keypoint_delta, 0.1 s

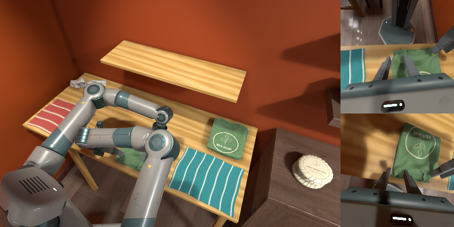R -258 925 568, 27 92 30, 93 -16 -33, 46. L -93 925 527, -29 87 -39, -93 -16 34, 46. Base. Camera 983, 1 74 67, 100 -2 0

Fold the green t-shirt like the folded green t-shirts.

R507527510500500500500500500 L505526496500500501500500501 B500500500
